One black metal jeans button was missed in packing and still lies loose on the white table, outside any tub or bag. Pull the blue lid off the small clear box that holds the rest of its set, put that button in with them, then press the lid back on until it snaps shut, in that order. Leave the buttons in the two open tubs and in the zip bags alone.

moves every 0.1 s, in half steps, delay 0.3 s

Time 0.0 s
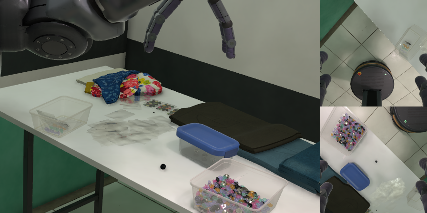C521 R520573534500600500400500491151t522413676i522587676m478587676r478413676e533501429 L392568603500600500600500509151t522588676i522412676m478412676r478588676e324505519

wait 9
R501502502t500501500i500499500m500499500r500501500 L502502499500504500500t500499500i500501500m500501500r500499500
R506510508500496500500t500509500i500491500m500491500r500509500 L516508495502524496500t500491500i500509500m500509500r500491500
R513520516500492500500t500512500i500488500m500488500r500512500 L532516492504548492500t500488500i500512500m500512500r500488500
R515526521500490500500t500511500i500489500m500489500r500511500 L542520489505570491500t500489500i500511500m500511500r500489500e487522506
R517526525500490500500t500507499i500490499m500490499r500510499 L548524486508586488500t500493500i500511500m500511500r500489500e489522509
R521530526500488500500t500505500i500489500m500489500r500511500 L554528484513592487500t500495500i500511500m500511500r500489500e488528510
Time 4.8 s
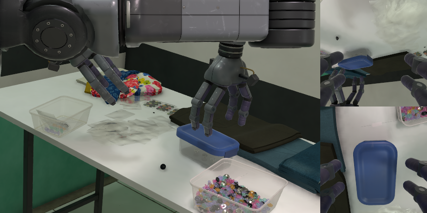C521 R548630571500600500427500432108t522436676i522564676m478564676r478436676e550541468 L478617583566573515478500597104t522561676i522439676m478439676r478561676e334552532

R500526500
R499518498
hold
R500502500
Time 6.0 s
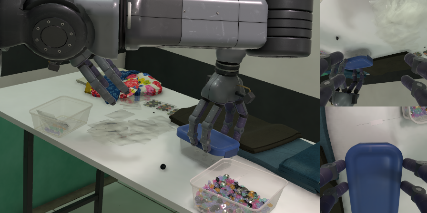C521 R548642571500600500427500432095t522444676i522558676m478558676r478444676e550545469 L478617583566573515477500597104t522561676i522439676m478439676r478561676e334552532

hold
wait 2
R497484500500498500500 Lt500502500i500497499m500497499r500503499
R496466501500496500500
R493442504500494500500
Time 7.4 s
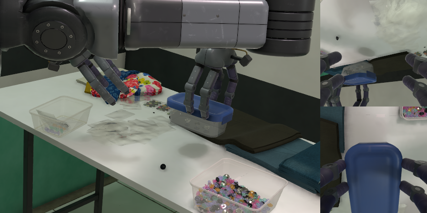C521 R539620575500600500444500417091t522445676i522555676m478555676r478445676e550544469 L478617583566573516477500597108t522563676i522436676m478436676r478564676e334552532

R454498522500466500500
R455498524500464500500
R456500523500464500500
R456500523500466500500
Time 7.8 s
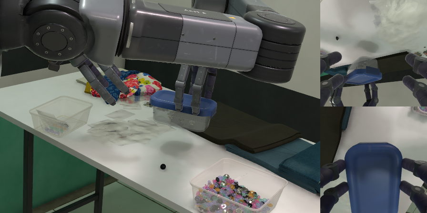C521 R530620580500600500469500405091t522445676i522555676m478555676r478445676e549556475 L478617583566573516477500597108t522563676i522436676m478436676r478564676e334552532

R455498524502466499500
R456498523502466499500
R458498521500468500500 L503502500
R465500518500472500500 L518512503
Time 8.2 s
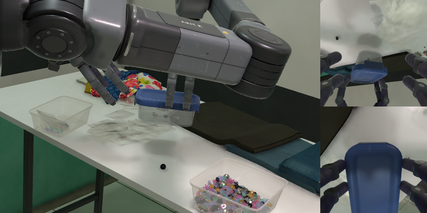C521 R520620586500600500496500400091t522445676i522555676m478555676r478445676e545565482 L478617583566573516477500597108t522563676i522436676m478436676r478564676e334552532

R473500514500478500500 L533526506
R485500507 L546540509
R496500501501498502500 L551548512
L544542510e553520498
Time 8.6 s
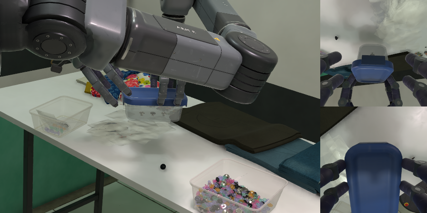C521 R512620590500600500520500402091t522445676i522555676m478555676r478445676e541570489 L480619584566573515478500597108t522563676i522436676m478436676r478564676e336553533

L531532506e540512498
L519522505
L513516503
R500498500 L507508502
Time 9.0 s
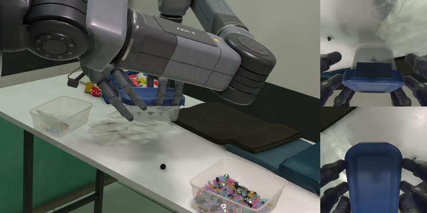C521 R511621591500600500522500403091t522445676i522555676m478555676r478445676e541571490 L491629586566573515478500598108t522563676i522436676m478436676r478564676e348558533

hold
hold
Lt500494500i500505500m500505500r500495500
Lt500486500i500513500m500513500r500487500
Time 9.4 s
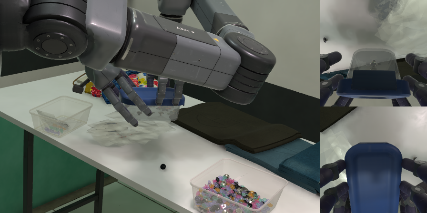C521 R511620591500600500522500403091t522445676i522555676m478555676r478445676e541570490 L493632587566573515478500597108t522563676i522436676m478436676r478564676e353560532

Lt500488500i500513500m500513500r500487500
Li500513500m500513500r500487500
Lt500498500i500512500m500512500r500488500
Lt500498500i500512500m500512500r500494500
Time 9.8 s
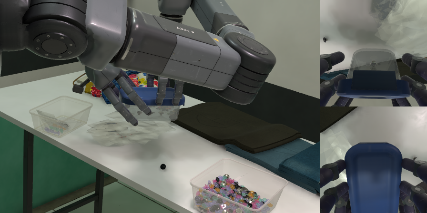C521 R511620591500600500522500403091t522445676i522555676m478555676r478445676e541570490 L493632587566573515478500597091t522554676i522444676m478444676r478556675e353560532

Lt500492500i500505500m500499500r500501500
Lt500488500i500499500
Lt500498500i500505500m500506500r500493500
Lt500490498i500523496m500525496r500475497
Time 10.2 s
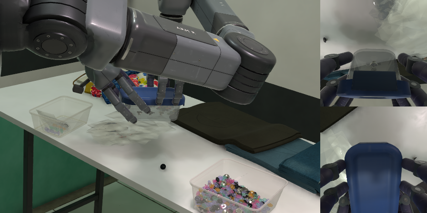C521 R511620591500600500522500402091t522445676i522555676m478555676r478445676e541570490 L493632587566573515478500597073t522549676i522457676m478453676r478549676e353560532

Lt500479495i500540489m500542490r500461491
Lt500472492i500544484m500545486r500455487
R499500498 Lt500473493i500541486m500542487r500455487
R499494498 Lm500542487
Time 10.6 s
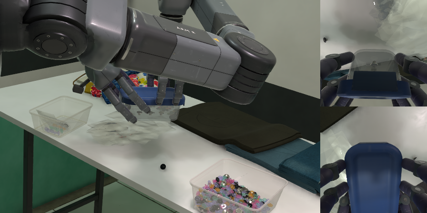C521 R511620591500600500522500402091t522445676i522555676m478555676r478445676e541570490 L493632587566573515478500597066t522544676i522459676m478455676r478548676e353560532

R499486498
R499476498 Lr500455487
R499468498 Lt499476494
R500462500
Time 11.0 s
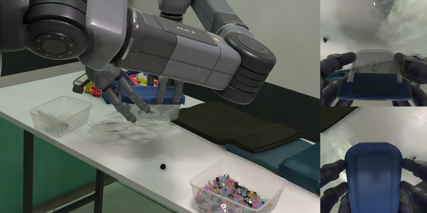C521 R511619591500600500522500402091t522445676i522555676m478555676r478445676e541570490 L493632587566573515478500597061t523542675i522461675m478456675r478547676e353560532

R500462500
R500476500
hold
hold
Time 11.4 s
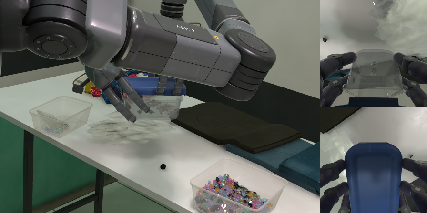C521 R511612591500600500522500402091t522445676i522555676m478555676r478445676e541569491 L493632587566573516478500597061t523541675i522462675m478456675r478547676e353560532

hold
R514482489500520500500
R529466479500540500500
R537462475501546502500
R537464475501548502500
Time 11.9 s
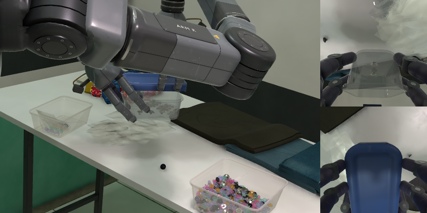C521 R511610591500600500522500403091t522445676i522555676m478555676r478445676e541569492 L493632587566573515477500597061t523541675i522462675m478456675r478547676e353560532

R536464478500548503500
R535466477500548503500
R535472477501546502500
R535478477501546502500
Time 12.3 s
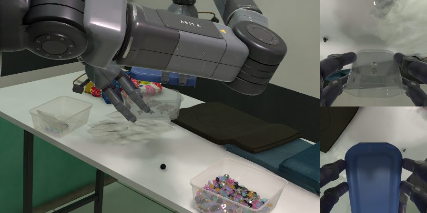C521 R518603586499600501489501401091t522445676i522555676m478555676r478445676e544563486 L493632587566573515478500597061t523541675i522462675m478456675r478547676e353560532

R535490477500548503500
R535506477500548503500
R535524477501546502500
R537542475501546502500
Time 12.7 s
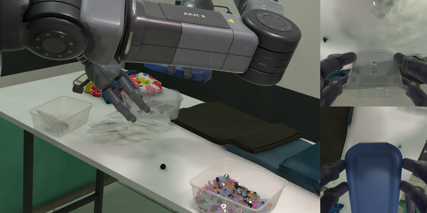C521 R526597581499600503454502411091t522445676i522555676m478555676r478445676e548556478 L493632587566573515478500597061t523541675i522462675m478456675r478547676e353560532

R537558475501546502500
R535570477503546503500
R535576477503548503500
R535578477501546502500
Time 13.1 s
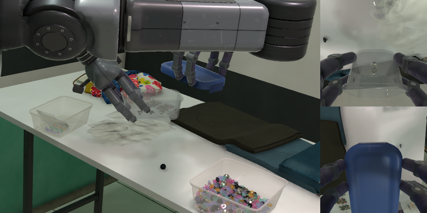C521 R534602576499600504425501434091t522445676i522555676m478555676r478445676e550542469 L493632587566573515478500597061t523541675i522462675m478456675r478547676e353560532

R529588482501536502500
R520598486501526502500
R509600492501514502500
R503594497
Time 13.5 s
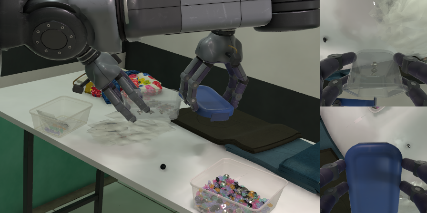C521 R542619571499600505406501465091t522445676i522555676m478555676r478445676e550532463 L493632587566573515478500597061t523541675i522462675m478456675r478547676e353560532

R500580500
R499562498
R499544498
R498530501
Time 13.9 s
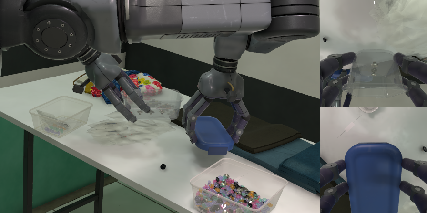C521 R545640569498600506403499478091t522445676i522555676m478555676r478445676e550538466 L493632587566573516478500597060t523541675i522462675m478456675r478547676e353560532

R498522501
R499516498t500522498i500467496m500468496r500532496
Rt500507500i500489500m500489500r500511500
Rt500499500i500501500m500501500r500499500
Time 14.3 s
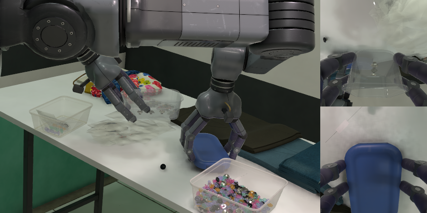C521 R545651569498600506403499477091t522445676i522555676m478555676r478445676e550543468 L493632587566573516478500597060t523541675i522462675m478456675r478547676e353560532

R500500500t500498500i500502500m500502500r500498500
Rt500497500i500503500m500503500r500497500 Li501539487m501542487r501455487
Rt500496500i500503500m500503500r500497500 Li501539487m501542487r501455487
Rt500497500i500503500m500503500r500497500 Li501539487m501542487r501455487
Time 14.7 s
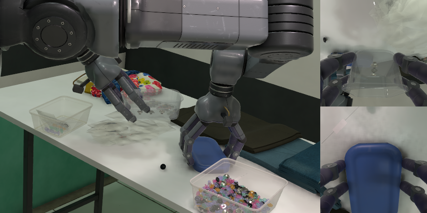C521 R545654569498600506403500477095t522444676i522557676m478557676r478443676e550544468 L493632587566573516478500597060t523541675i522462675m478456675r478547676e353560532

Rt500498500i500501500m500501500 Li501539487m501542487r501455487
Li501539487m501542487r501455487
Li501539487m501542487r501455487
Li501539487m501542487r501455487
Li501539487m501542487r501455487
Li501539487m501542487r501455487
R499496498 Li501539487m501542487r501455487
R499484498 Li501539487m501542487r501455487
R496468498t500506500i500497500m500496500r500503500 Li501539487m501542487r501455487
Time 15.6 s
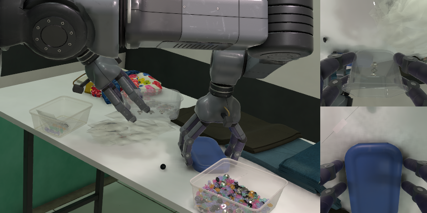C521 R545654569498600506403500477102t522439676i522561676m478560676r478440676e550545468 L493632587566573515477500597060t523541675i522462675m478456675r478547676e353560532

R482454494503494500500t500513500i500489500m500489500r500511500 Li501539487m501542487r501455487
R463450489504486502500i500489500m500489500r500511500 Li502539487m502542487r502455487
R438466481508478504500t500507500i500489499m500488498r500511499 Li502539487m502542487r502455487
R416486473509472505500t500505499i500488491m500488491r500512491 Li502539487m502542487r502455487
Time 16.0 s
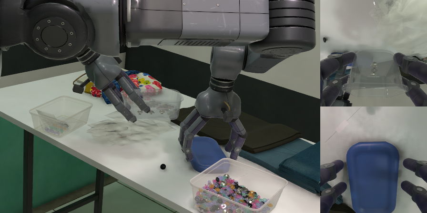C521 R544649569498600506403500477097t522443676i522559676m478558676r478441676e550542467 L493632587566573515478500597060t523541675i522462675m478456675r478547676e353560532

R406496471511468507500t500509490i500488486m500488485r500512486e497470477 Li502539487m502542487r502455487
R409500474511468507500t500511484i500487482m500488483r500513482 Li502539487m502542487r502455487
R425516478509474505500t500511483i500489488m500490489r500511488 Li502539487m502542487r502455487
R448532483505482503500t500510490i500490494m500490495r500510494 Li502539487m502542487r502455487
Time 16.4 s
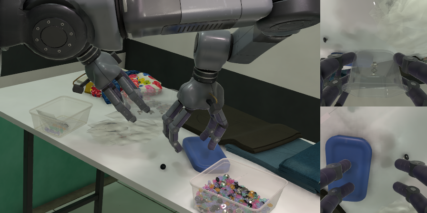C521 R529643564494599512409500459069t522454675i522542671m478541671r478458671e550531463 L493632587566573515478500597060t523541675i522462675m478456675r478547676e353560532

R468532490503490503500t500507495i500491498m500491498r500509498 Li502539487m502542487r502455487
R486524496503494503500i500494499m500494499r500506499 Li502539487m502542487r502455487
R493512498t500503499i500496500m500496499 Li502539487m502542487r502455487
Rt500506500i500498500 Li502539487m502542487r502455486
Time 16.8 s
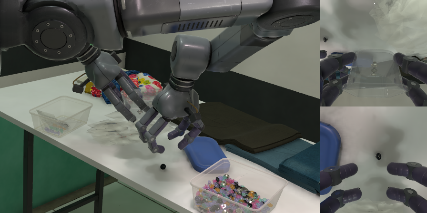C521 R514647560489598516417500444040t522469657i522528656m478528657r478472656e549530461 L493632587566573515478500597060t523541675i522462675m478456675r478547676e353560532

Rt500504499i500498499m500498499r500502499 Li502539487m502542487r502455486
Rt500505498i500494497m500494497r500507497 Li502539487m502542487r502455487
Rt500499500i500498500m500499500r500501500 Li502539487m502542487r502455487
Rt500502500i500495499m500495499r500504499 Li502539487m502542487r502455487
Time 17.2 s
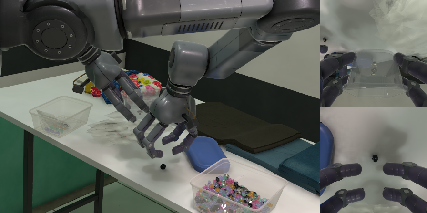C521 R513650560488598517418500443029t522475656i522523656m478523656r478476656e550531462 L493632587566573515478500597060t523541675i522462675m478456675r478547676e353560532

R500502500t500500501i500503502m500503502r500497502 Li502539487m502542487r502455486
R498512501 Li502539487m502542487r502455486
R498526501i500504501 Li502539487m502542487r502455486
R498532501 Li502539487m502542487r502455486
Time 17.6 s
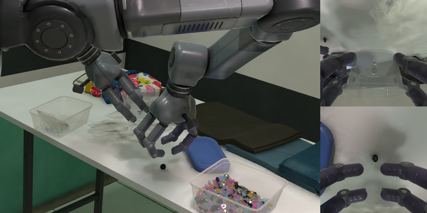C521 R513650560488598517418500443022t522477655i522519655m478519655r478480654e550531462 L493632587566573515478500597060t523541675i522462675m478456675r478547676e353560532

R498530501 Li502539487m502542487r502455486
R498522501 Li502539487m502542487r502455486
R498516501 Li502539487m502542487r502455486
R500510500 Li502539487m502542487r502455486
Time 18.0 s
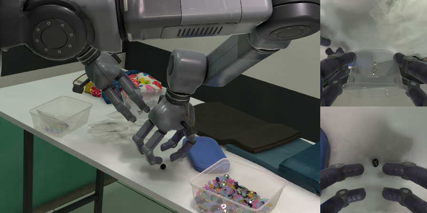C521 R512655560488598517418500443026t522477656i522522656m478522656r478478656e550534463 L493632587566573516477500597060t523541675i522462675m478456675r478547675e353560532

R500506500 Li502539487m502542487r502455486
Li502539487m502542487r502455486
Li502539487m502542487r502455486
R500500500 Li502539487m502542487r502455486
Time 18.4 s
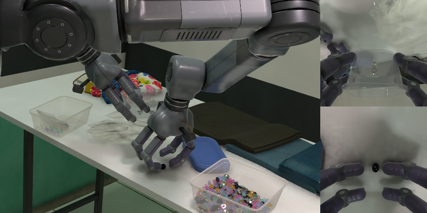C521 R512659560488598517418500443026t522477656i522523656m478522656r478478656e550537465 L493632587566573516477500597060t523541675i522462675m478456675r478547675e353560532

Li502539487m502542487r502455486
Li502539487m502542487r502455486
R499502498 Li502539487m502542487r502455486
R499504498 Li502539487m502542487r502455486
Li502539487m502542487r502455486
Li502539487m502542487r502455486
Li502539487m502542487r502455486
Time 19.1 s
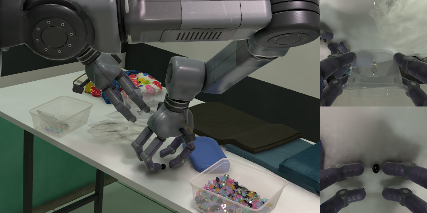C521 R512659560488598517418500443026t522477656i522523656m478522656r478478656e550538465 L493632587566573515478500597060t523541675i522462675m478456675r478547675e353560532

Li502539487m502542487r502455486
Li502539487m503542487r502455486
R500502500t500499501 Li503539487m503542487r503455486
R500504500i500501501 Li503539487m503542487r503455486
Li503539487m503542487r503455486
Li503539487m503542487r503455486
Li503539487m503542487r503455486
Li503539487m503542487r503455486
Rt500504501i500497501m500496500r500504500 Li503539487m503542487r503455486
Rt500505501i500496501m500495500r500505500 Li503539487m503542487r503455486
Ri500495500m500495500r500505500 Li503539487m503542487r503455486
Rt500503500i500495500m500495500r500505500 Li503539487m503542487r503455486
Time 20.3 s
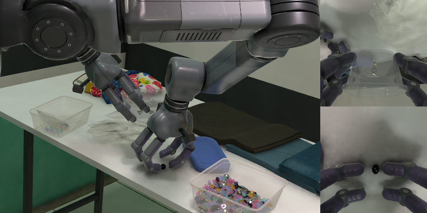C521 R512660560488598517418500443026t522478655i522523655m478522656r478478656e550538465 L493632587566573516478500597060t523541675i522462675m478456675r478547675e353560532

Rt500502500i500495500m500495500r500505500 Li503539487m503542487r503455486
Rt500502501i500496501m500495500r500505500 Li503539487m503542487r503455486
Rt500503501i500496501m500495500r500505500 Li503539487m503542487r503455486
Rt500503501i500496501m500495500r500505500 Li503539487m503542487r503455486
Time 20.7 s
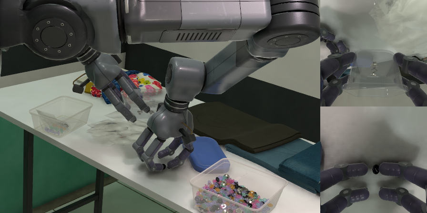C521 R512660560488598517418500443014t522483655i522517655m478516656r478484656e550538465 L493632587566573515478500597060t523541675i522462675m478456675r478547675e353560532

Rt500503501i500495501m500495500r500505500 Li503539487m503542487r503455486
Rt500498500i500501500m500495500r500505500 Li503539487m503542487r503455486
Rt500500499i500497498m500498498r500501498 Li503539487m503542487r503455486
Rt500502498i500495497m500497497r500503497 Li503539487m503542487r503455486
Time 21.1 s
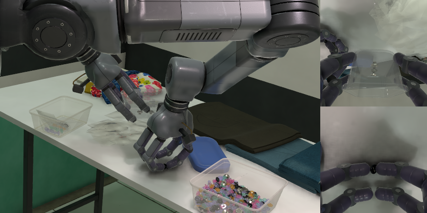C521 R512660560488598517418500443007t522486656i522513656m478510656r478490656e550538465 L493632587566573516478500597060t523541675i522462675m478456675r478547675e353560532

Li503539487m503542487r503455486
R500496500t500503499m500497498r500504498 Li503539487m503542487r503455486
R502486499 Li503539487m503542487r503455486
R502476499r500502499 Li503539487m503542487r503455486
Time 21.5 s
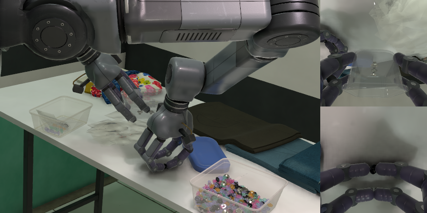C521 R512660560488598517418500443007t522486655i522512655m478508655r478492655e550538465 L493632587566573515478500597060t523541675i522462675m478456675r478547675e353560532

R500468497t500501501i500497499m500499500r500501500 Li503539487m503542487r503455486
R500460497t500501500i500497498 Li503539487m503542487r503455486
R502450499 Li503539487m503542487r503455486
R500436503500502500500i500496498 Li503539487m503542487r503455486
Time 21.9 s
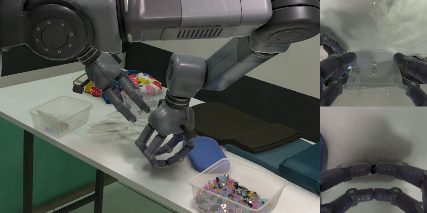C521 R513656560488598517418500443006t522487655i522512656m478508655r478492655e550536464 L493632587566573515478500597060t523541675i522462675m478456675r478547675e353560532

R498424507500504500500 Li503539487m503542487r503455486
R494418515500506500500 Li503539487m503542487r503455486
R491416523498508501500 Li503539487m503542487r503455486
R490414529498510501500m500498499r500502499 Li503539487m503542487r503455486
